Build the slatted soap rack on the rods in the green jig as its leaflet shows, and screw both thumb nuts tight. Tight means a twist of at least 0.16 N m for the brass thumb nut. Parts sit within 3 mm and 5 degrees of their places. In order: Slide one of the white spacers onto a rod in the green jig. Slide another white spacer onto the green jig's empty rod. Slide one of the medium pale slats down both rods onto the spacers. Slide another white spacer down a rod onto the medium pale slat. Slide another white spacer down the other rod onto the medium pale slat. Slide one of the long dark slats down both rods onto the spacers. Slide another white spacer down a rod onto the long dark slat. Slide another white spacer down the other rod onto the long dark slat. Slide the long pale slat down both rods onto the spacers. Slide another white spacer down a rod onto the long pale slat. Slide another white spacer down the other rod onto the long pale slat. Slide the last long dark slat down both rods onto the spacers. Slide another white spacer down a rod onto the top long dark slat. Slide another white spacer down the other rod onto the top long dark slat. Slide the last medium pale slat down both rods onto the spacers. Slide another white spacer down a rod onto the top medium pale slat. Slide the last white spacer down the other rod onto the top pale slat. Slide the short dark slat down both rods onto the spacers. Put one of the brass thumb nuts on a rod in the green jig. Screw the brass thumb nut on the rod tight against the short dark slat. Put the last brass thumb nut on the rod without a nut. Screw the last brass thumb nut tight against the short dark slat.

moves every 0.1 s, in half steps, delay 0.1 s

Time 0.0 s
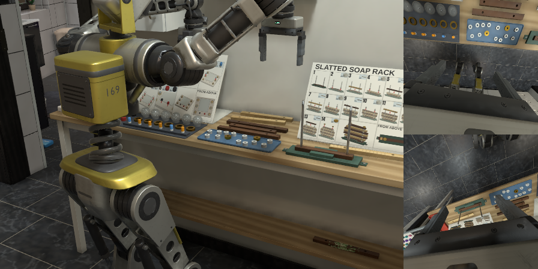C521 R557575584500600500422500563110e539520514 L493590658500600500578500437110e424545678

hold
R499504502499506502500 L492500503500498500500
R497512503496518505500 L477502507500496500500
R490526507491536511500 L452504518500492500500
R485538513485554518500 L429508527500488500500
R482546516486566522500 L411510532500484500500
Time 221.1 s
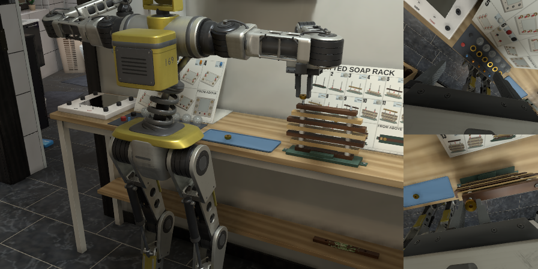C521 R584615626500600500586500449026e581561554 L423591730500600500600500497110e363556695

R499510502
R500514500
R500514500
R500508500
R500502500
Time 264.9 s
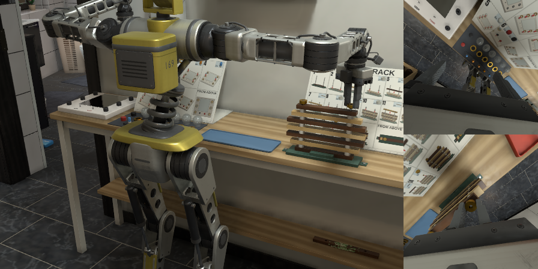C521 R618618606501600499546499411026e576563548 L423591730500600500600500497110e363555695

R500500500502612501500
R500500500500612500500
R500500500500612500500
R500500500500612500500e499506502
R500500500500612500500
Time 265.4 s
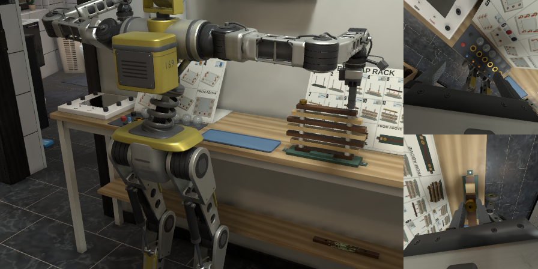C521 R618618606500600499454500411026e576562548 L423591730500600500600500497110e363555695

R500498500500612500500
R499498502501612498500
R499500502501612498500
R499500502500612500500e498504499
R499500502500614500500
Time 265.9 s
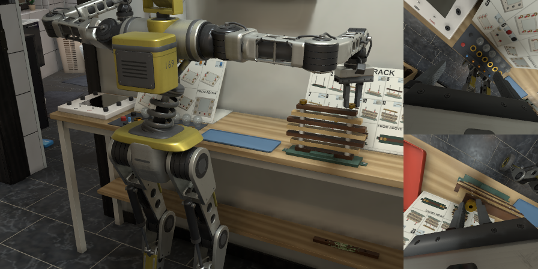C521 R618618606500600500400500497026e576562547 L423591730500600500600500497110e363555695

R499500502500614500500
R499500502500612500500
R501500503501612498500e499504502
R501500503501612498500
R501500503503612499500
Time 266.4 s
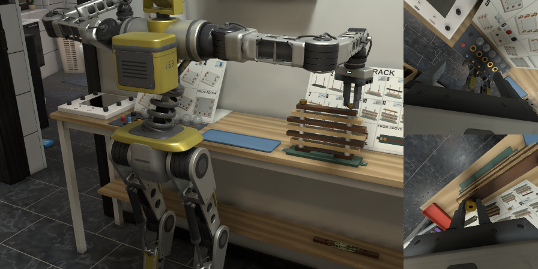C521 R618618606500600499450501587025e576563548 L423590730500600500600500497110e363555695

R499500502502612501500
R499500502500612500500e498504499
R501500503500612500500
R501500503501614498500
R501500503501614498500
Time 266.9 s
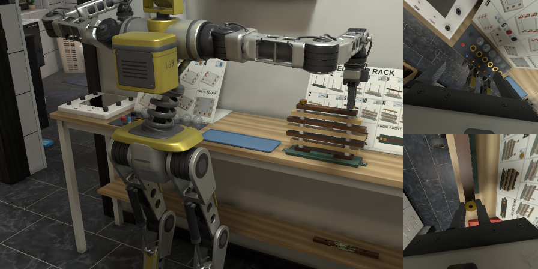C521 R618618606500600499552501586025e576563548 L423591730500600500600500497110e363555695

R501500503501612498500
R501500503503612499500e499506502
R501498503501612498500
R501498503501604498500
R501498503501566498500
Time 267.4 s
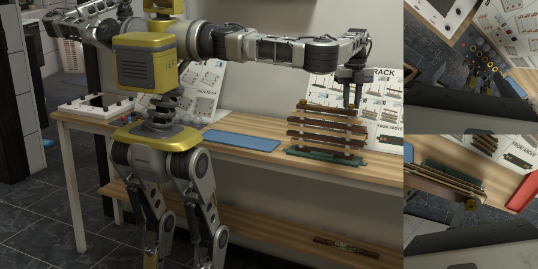C521 R618618606500600499599500486025e576563548 L423591730500600500600500497110e363555695

R501498503501524498514
R501498503501504498508
hold
hold
R501502498500492500500
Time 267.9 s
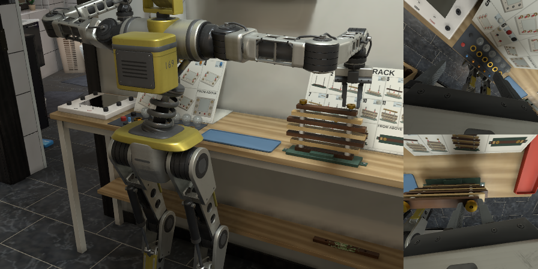C521 R618618607500600499594500466033e576563548 L423591730500600500600500497110e363555695

R500500500500452500500
R500500500500410500500
R500500500500392500500e499506502
R498500499499390502500
R498500499499390502500
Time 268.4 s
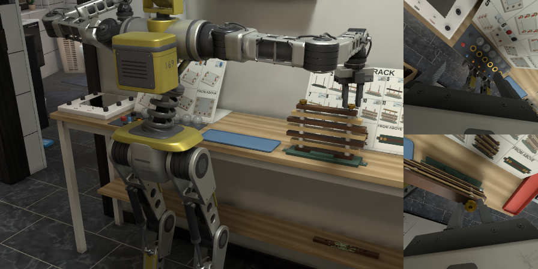C521 R618618607500600500595500532033e576563548 L423591730500600500600500497110e363555695

R500500500500390500500
R500500500500388500500
R500500500500388500500e499504502
R500500500499390502500
R501500498499390502500
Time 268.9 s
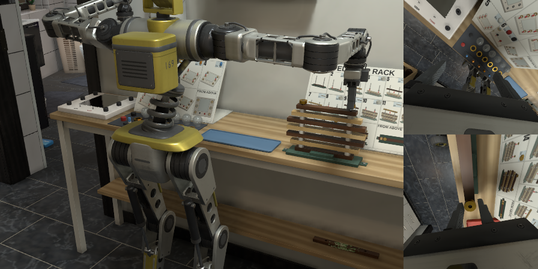C521 R618618607500600500529500596033e576563548 L423591730500600500600500497110e363555695

R501500498500388500500
R500500500500388500500e498504499
R500500500500388500500
R500500500500390500500
R500500500500390500500
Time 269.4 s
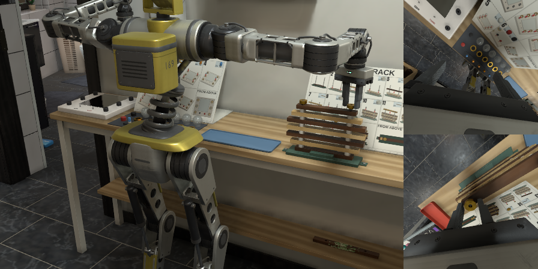C521 R618618606500600500431500572033e576563548 L423591730500600500600500497110e363555695

R500500500500388500500
R500500500499388502500e499504502
R500500500499390502500
R502500501500390500500
R500500500500388500500
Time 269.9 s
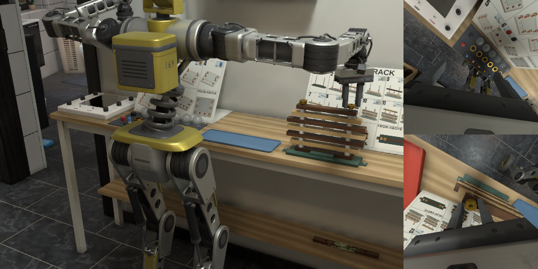C521 R618618606500600500403500475033e576563548 L423591730500600500600500497110e363555695

R500500500500388500500
R500500500500390500500e496506498
R500500500500390500500
R500500500500388500500
R500500500500388500500
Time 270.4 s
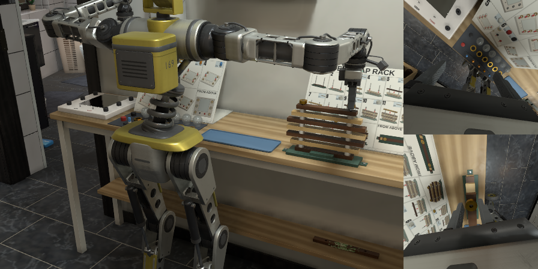C521 R618618606500600500474500404033e576563548 L423591730500600500600500497110e363555695

R500500500500396500500
R500500500500436500500
R500500500500478500500
hold
hold
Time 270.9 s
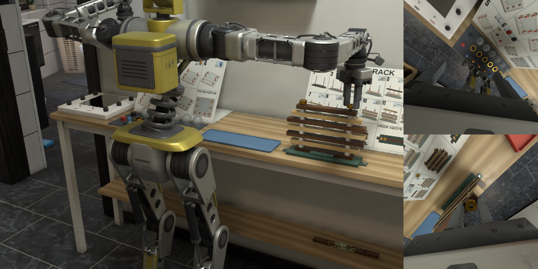C521 R618618606500600499543499410033e576562548 L423591730500600500600500497110e363555695

R500500500500502500488
hold
hold
hold
R499500502500506500495
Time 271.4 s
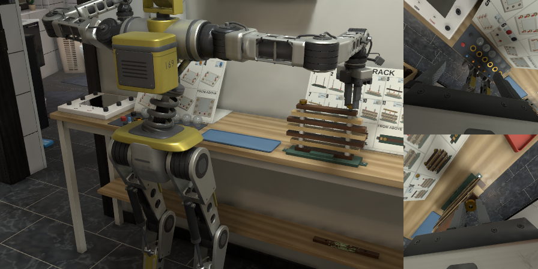C521 R618618606500600499543499410025e576562548 L423591730500600500600500497110e363555695

R499500502500546500500e499508502
R499500502500590500500
R499500502500608500500
R499500502501612498500
R499500502501612498500
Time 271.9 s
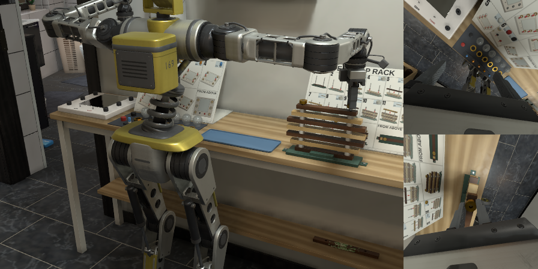C521 R618618606500600499479499402024e576563548 L423591730500600500600500497110e363555695

R499500502500612500500e498502499
R499500502502612501500
R498500504501612498500
R500500504500612500500e499506502
R500500504503612499500
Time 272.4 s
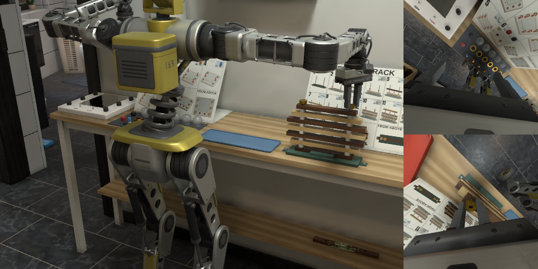C521 R618618606500600499402500481024e576563548 L423591730500600500600500497110e363555695

R500500504503612499500
R500500504501612498500
R501500503501612498500
R503500503503610499500
R503500503501612498500e499506502
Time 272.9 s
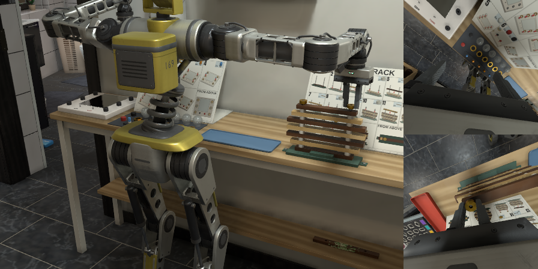C521 R618618606500600499428500569024e576562548 L423591730500600500600500497110e363555695

R503500503501612498500
R503500503501612498500
R503500503501612498500
R504500502501612498500
R504500502501612498500e499506502
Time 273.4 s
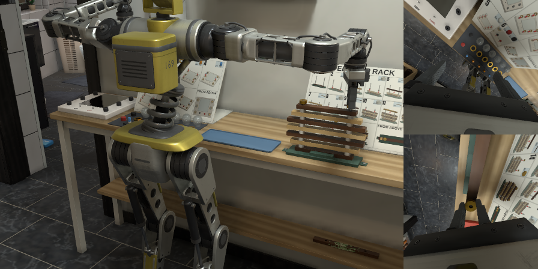C521 R618618606499600500535501594024e576562548 L423591730500600500600500497110e363555695

R504500502499612497500
R502500501499612497500
R502500501499612497500
R502500501501612498500
R502500501501610498500e499508502
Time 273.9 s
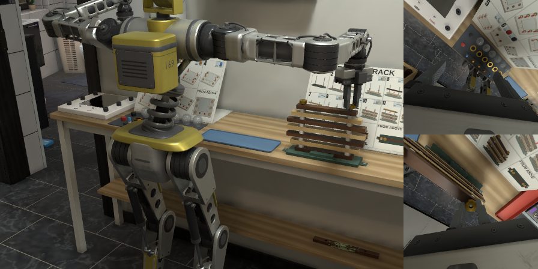C521 R618618606500600500597500526024e576563548 L423591730500600500600500497110e363555695

R502500501500602500500
R500500500501564498500
R500500500501524498515
R500500500500504500508
hold
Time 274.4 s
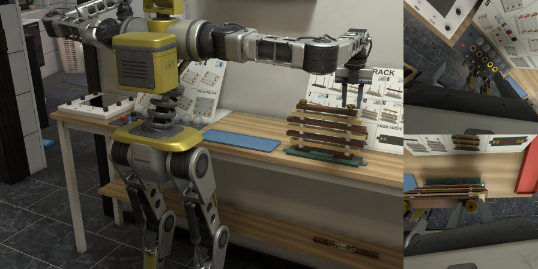C521 R618618606500600500594500466039e576563548 L423591730500600500600500497110e363555695

hold
R500500500500492500500
R500500500500454500500
R500500500500412500500
R500500500500392500500
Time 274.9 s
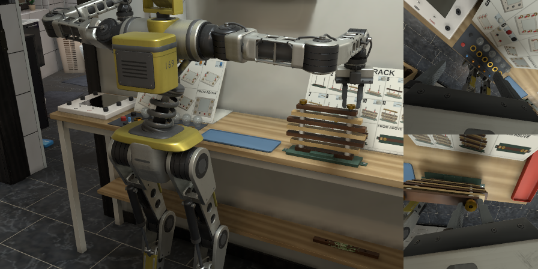C521 R618618606500600500600500490032e576563548 L423591730500600500600500497110e363555695

R500500500500388500500
R500500500500388500500e498502499
R500500500500390500500
R500500500500390500500
R500500500500388500500e498502499
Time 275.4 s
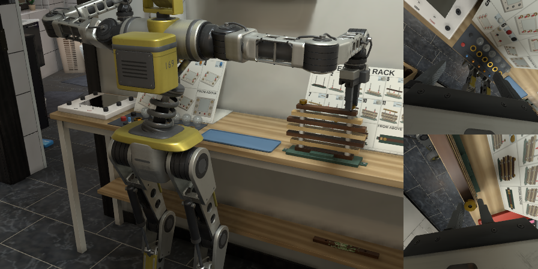C521 R618618606500600500549500587032e576562548 L423591730500600500600500497110e363555695

R500500500500388500500
R500500500498390499500
R500500500498390499500
R500500500499388502500e501502503
R500500500499388502500
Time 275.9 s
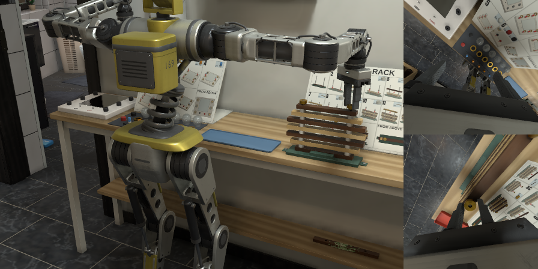C521 R618618606501600500457501590032e576562548 L423591730500600500600500497110e363555695

R500500500500390500500
R500500500500390500500
R500500500500388500500e499504502
R500500500500388500500
R500500500500390500500
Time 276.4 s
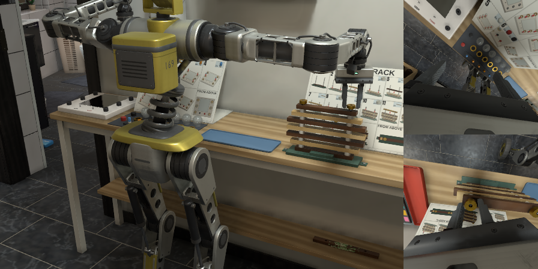C521 R618618606500600500400500496032e576563548 L423591730500600500600500497110e363555695

R500500500500390500500
R500500500500388500500e499504502
R500500500500388500500
R500500500500390500500
R500500500500390500500
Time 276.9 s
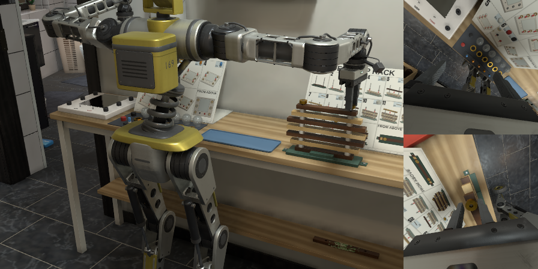C521 R618618606500600500445500417032e576563548 L423591730500600500600500497110e363555695

R500500500500388500500
R500500500500388500500e498502499
R500500500500396500500
R500500500500436500500
R500500500500478500500
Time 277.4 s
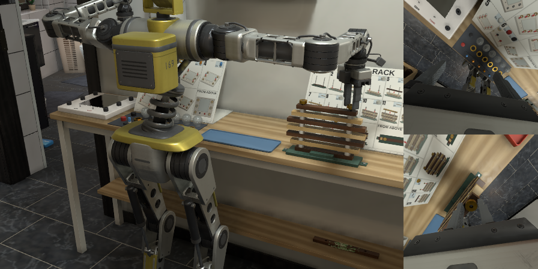C521 R618618606500600500542500409032e576562548 L423591730500600500600500497110e363555695

hold
hold
R500500500500500500488
hold
hold
hold
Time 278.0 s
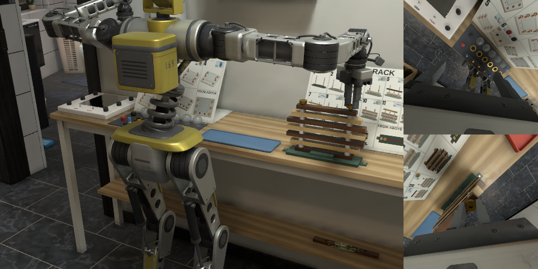C521 R618618606500600500543500410024e576562548 L423591730500600500600500497110e363555695

R499500502500508500500
R500500500500548500495
R499500502500590500500e499506502
R499500502500608500500
R499500502500610500500
